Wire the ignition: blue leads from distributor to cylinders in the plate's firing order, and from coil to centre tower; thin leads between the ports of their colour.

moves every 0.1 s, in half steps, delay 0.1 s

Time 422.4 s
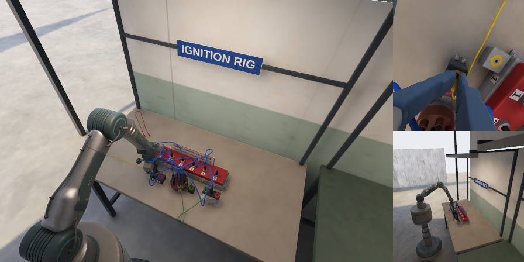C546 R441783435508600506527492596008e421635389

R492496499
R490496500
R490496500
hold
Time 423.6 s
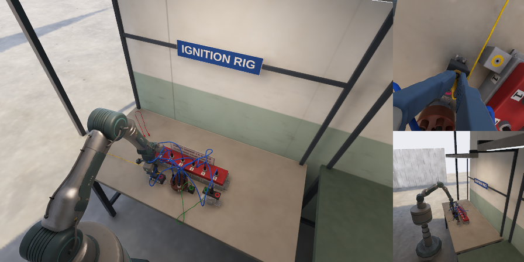C546 R442783435508600506527493596008e421635389

R498498498500500500503
R498498498500500500503
R498498498500500500503
R500498498500500500496
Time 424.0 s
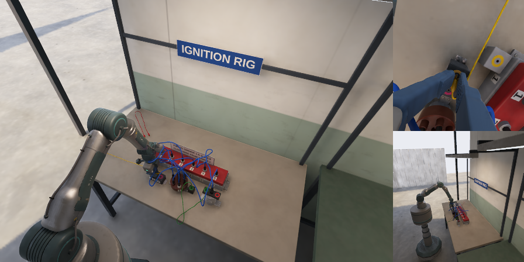C546 R442783435508600506527493596011e421635389

hold
R500498498502500502497
hold
R498500498500500500507
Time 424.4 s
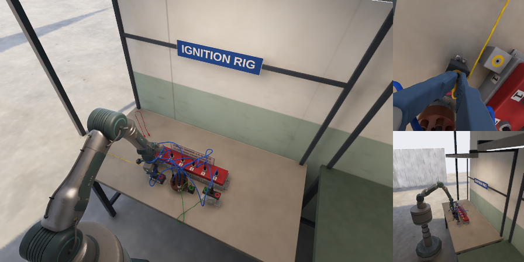C546 R442783435508600506527492596000e421635389

hold
hold
hold
hold
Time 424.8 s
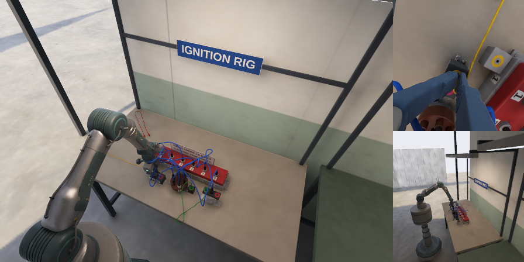C546 R442783435508600506527492596004e421635389

hold
hold
R498498498500500500520
hold
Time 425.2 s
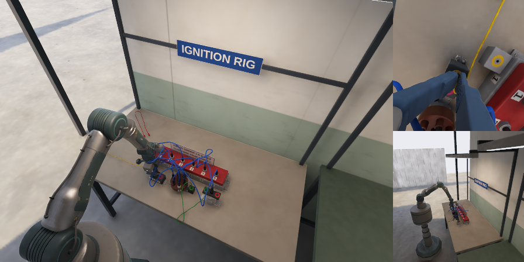C546 R442783435508600506527492596004e421635389

hold
hold
hold
hold
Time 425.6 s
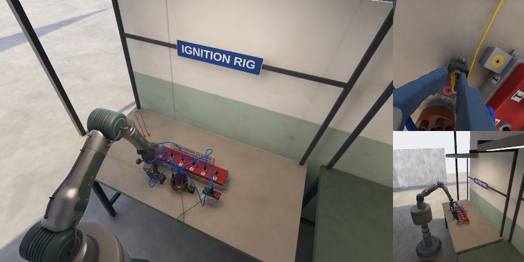C546 R441783435508600506527492596024e421635389

hold
hold
hold
hold
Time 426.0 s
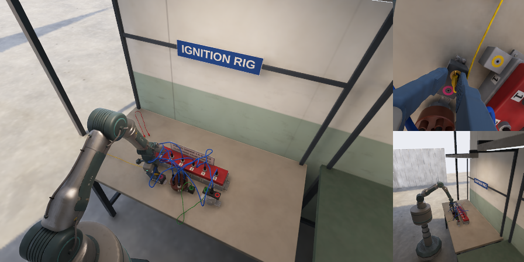C546 R441783435508600506527492596024e421635389

hold
hold
hold
hold
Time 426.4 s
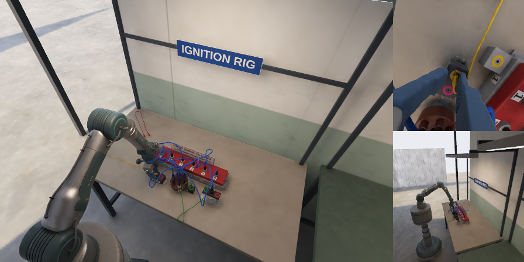C546 R441783435508600506527492596024e421635389

hold
hold
hold
hold
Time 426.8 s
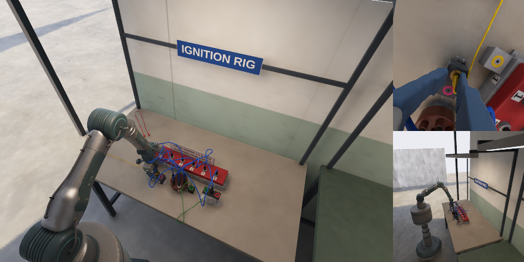C546 R441783435508600506527492596024e421635389

hold
hold
R502496502498504502490
R505498505499510504500
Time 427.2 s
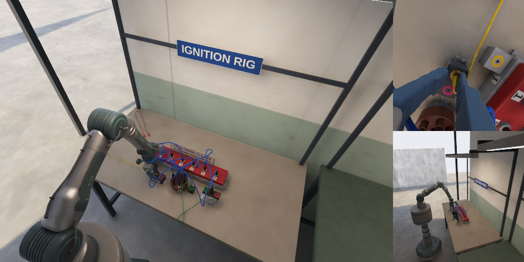C546 R441783435508600506527492596024e421635389

R506498509497512505500
R504498509497512507500
R504496509497512507500
R506498509497512507500
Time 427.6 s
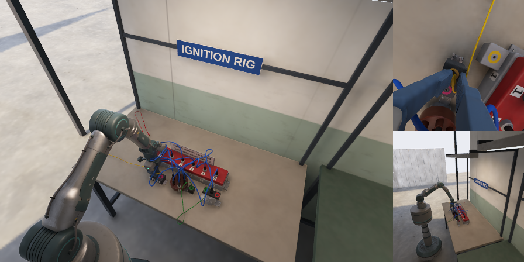C546 R443783437505600503534495594014e422637389

R506500509497512507500
R506500509499512504500
hold
R502500502500504502500
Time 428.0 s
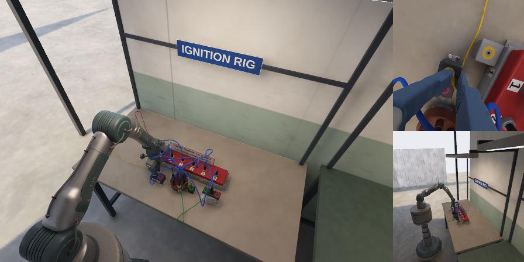C546 R444783439501600500542499591014e424639390

R500500498
hold
R500500498
hold
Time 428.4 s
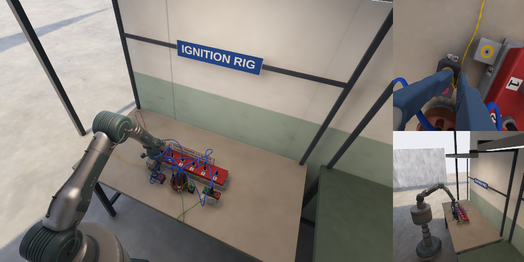C546 R444783439501600501543499590014e424639390

hold
hold
hold
hold
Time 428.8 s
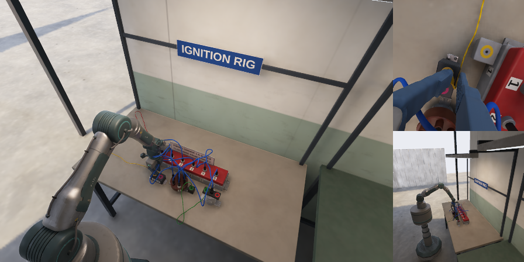C546 R444783440501600501543499590014e424639390

R500498498
R502496500500500502522
R504496501
R506498501
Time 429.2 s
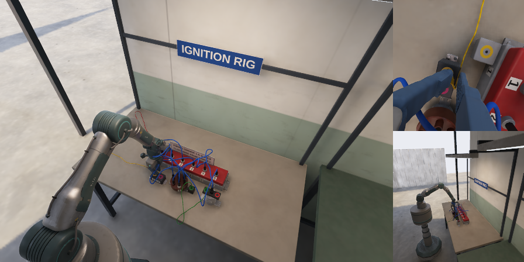C546 R444783440501600501543499590014e424639390

R504498499
hold
R500502498
R500508498
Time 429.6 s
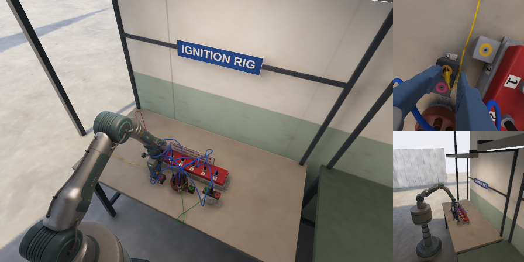C546 R445783440501600501543499590036e425639390

R500514498
R502514498
R502508498
hold
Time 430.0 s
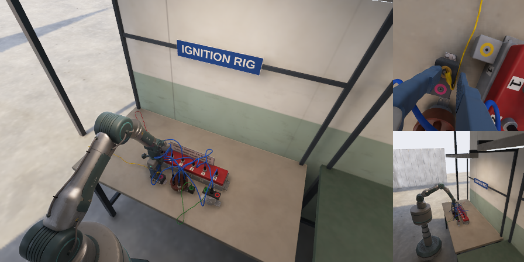C546 R445784440501600501543499590036e425641390

hold
hold
hold
hold
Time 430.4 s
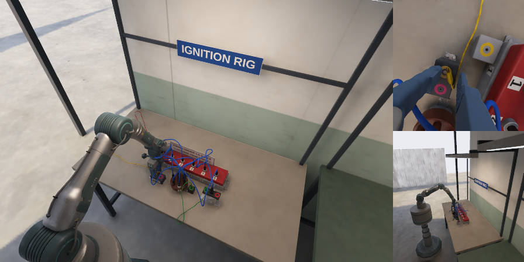C546 R445784440500600500543499590036e425641390

hold
hold
hold
R499508496500500500464
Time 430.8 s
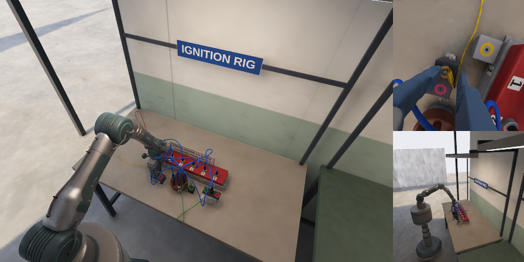C546 R445784440500600500543500590036e425641390

hold
hold
R499508496
hold
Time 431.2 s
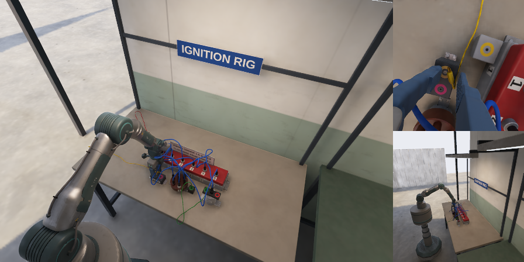C546 R445784440500600500543500590036e425641390

hold
hold
hold
hold
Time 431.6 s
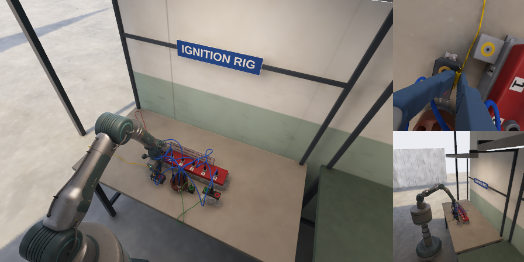C546 R445785440501600501543499590009e425642391

hold
hold
hold
hold
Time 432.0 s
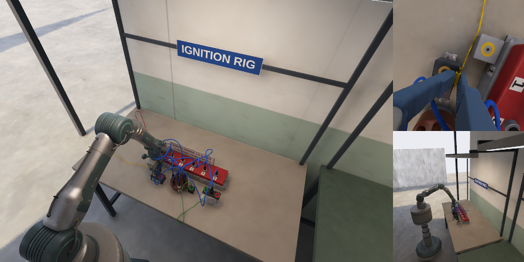C546 R445785440501600501543499590009e425642390

hold
R495484495
R490466490
R476450480
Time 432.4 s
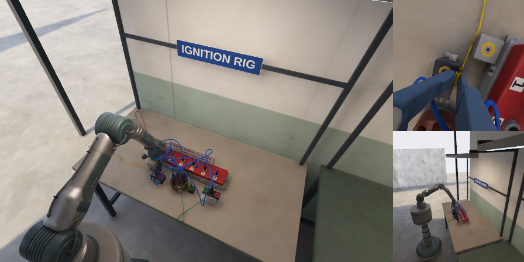C546 R445785440501600501543499590009e425641390

R460446469
R442448470
R427454479
R419458492
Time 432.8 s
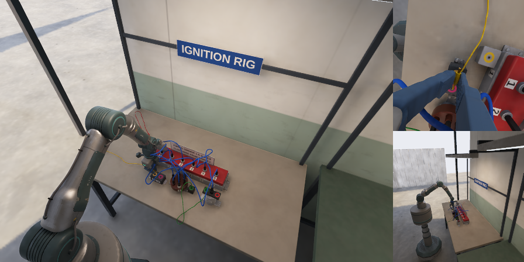C546 R438775435501600501543499590009e420630386

R417460501
R418460507
R420458506
R432446506
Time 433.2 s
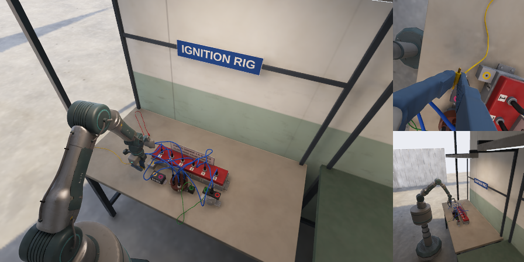C546 R421767435501600500543499590009e409622384

R446432504
R466420504
R482412503
R490410502
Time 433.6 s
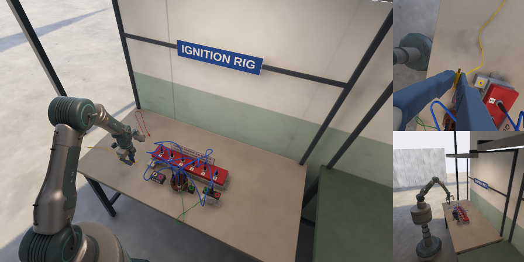C546 R409754436501600501543499590009e401614379

R490410502
R491410504
R491410504
R491410504
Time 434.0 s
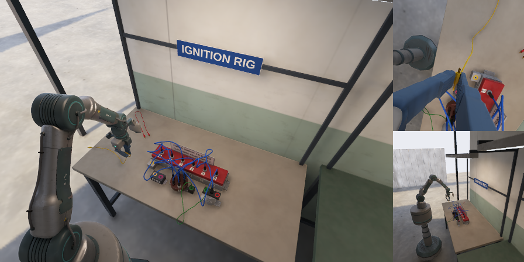C546 R408736437500600501543499590009e399604370

R490410502
R490408502
R490408502
R491410504
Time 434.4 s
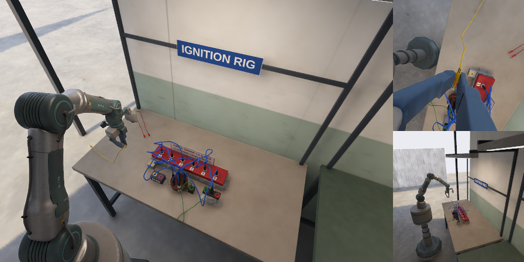C546 R406717438500600501543499590009e397597361

R491412504
R490418502
R492426501
R494440501
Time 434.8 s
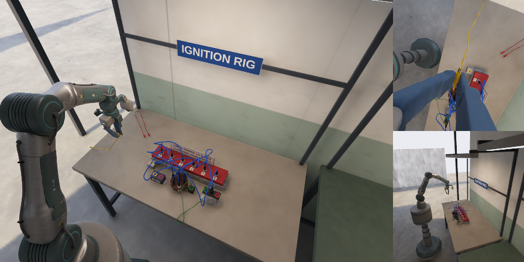C546 R404700439500600501543499590009e396592354

R496454501
R498472498
hold
R500498498
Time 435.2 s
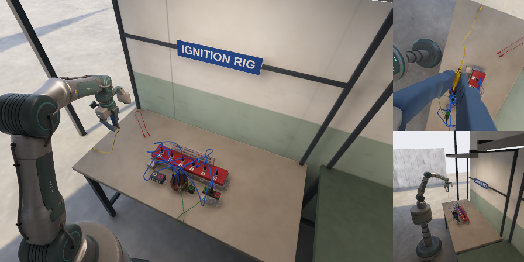C546 R403690439500600500543500590009e395591351

hold
hold
hold
hold
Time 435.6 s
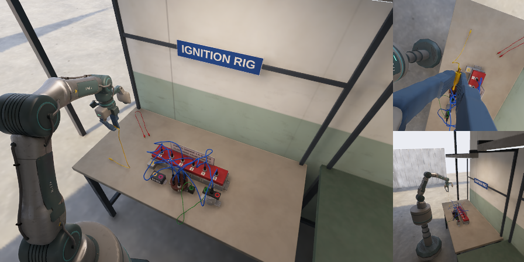C546 R403690439500600500543500590009e395591351

hold
hold
hold
hold
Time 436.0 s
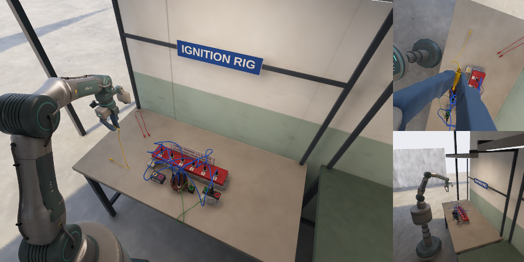C546 R403690439500600500543500590009e395591351

hold
hold
hold
hold
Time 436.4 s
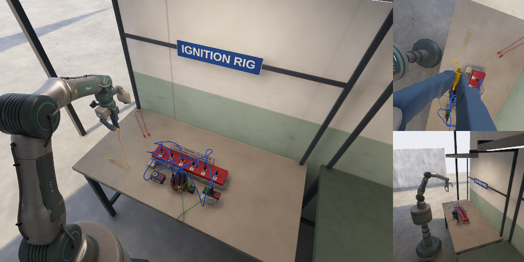C546 R403690439500600500543500590009e395591351

R494524509500502500500
R486554523500506500500
R480580534500508500500
R476590539500508500500
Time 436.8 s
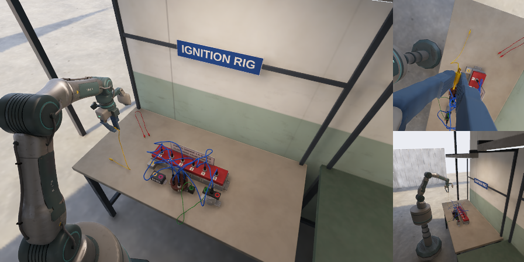C546 R401695442500600500545500589009e395593355

R476596539502508500500
R477596541502510500500
R477596541502510502500
R477596541502508502500
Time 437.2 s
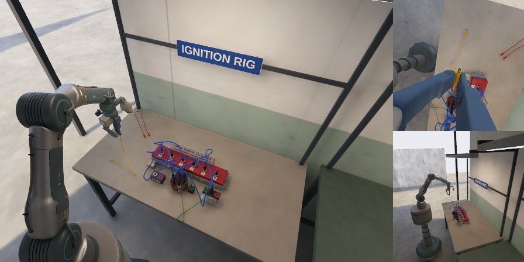C546 R397715450501600499550500586009e393603368

R475596541502508500500
R475594541502510500500
R471592544502510500500
R465590545502508500500
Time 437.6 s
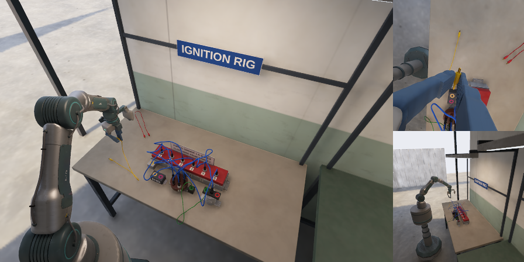C546 R392735460500600499556501583009e391616382

R461590546502508500500
R459588546502510502500
R459588546502510502500
R460588548502508500500
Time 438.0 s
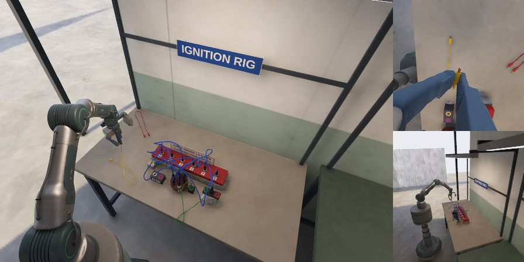C546 R384755469500600499561501579009e387634393

R460588548504506499500
R459586546
R466584539502502502500
R471580530
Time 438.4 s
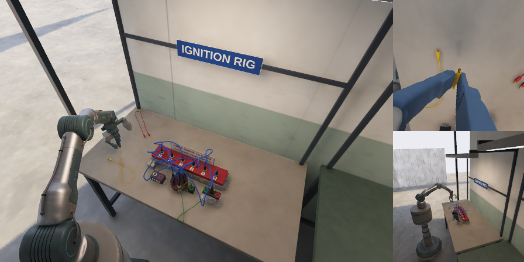C546 R375774480501600500565500576009e382655401

R481568520
R488556510
R495544505
R496534501
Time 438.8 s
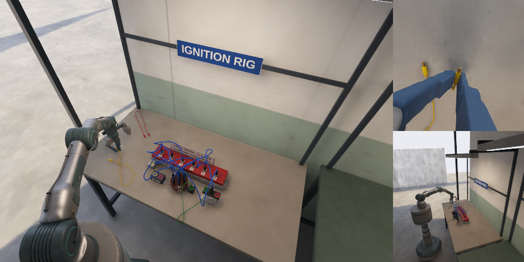C546 R371789485500600500565500576009e379674404

R498518500
hold
hold
hold
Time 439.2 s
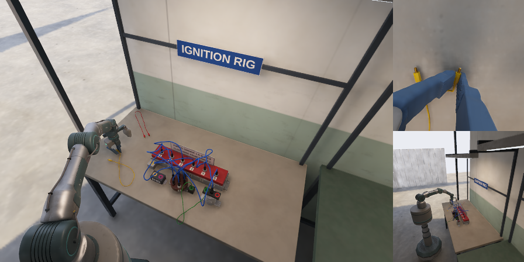C546 R370794485500600500565500576009e379680404

hold
hold
hold
hold
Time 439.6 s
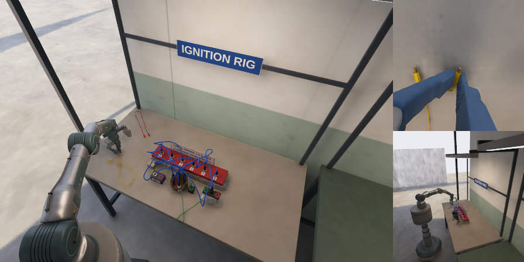C546 R370794485500600500565500576009e379680404

hold
hold
R501498496500500500510
R501498496500500500508
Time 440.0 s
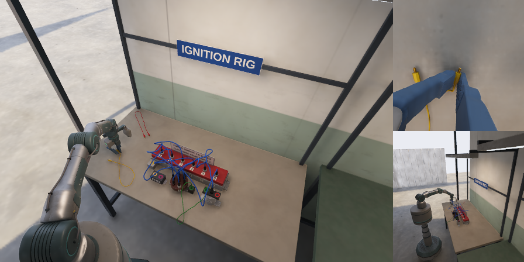C546 R370794485500600500565500576009e379680404

hold
hold
hold
R502490498
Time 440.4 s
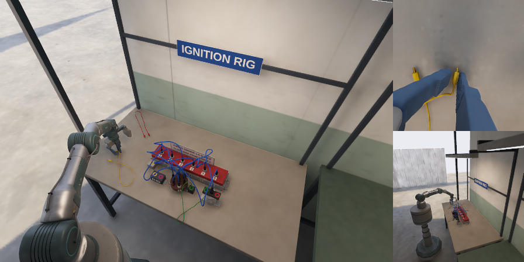C546 R370794485500600500565500576017e379680404

R504480499
R504476499
hold
hold
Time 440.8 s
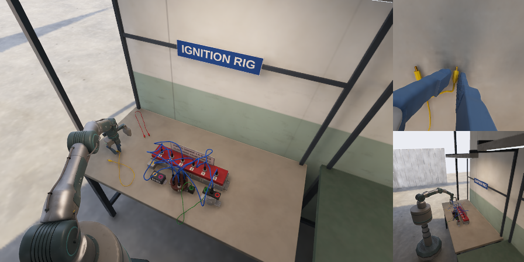C546 R370792486500600500565500576017e379678404

hold
hold
hold
R502494498
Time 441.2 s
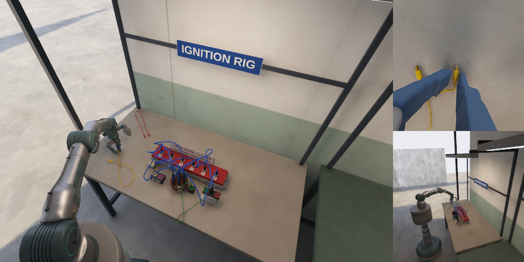C546 R370791486500600500565500576017e379677404

R504494497
hold
hold
R502496498
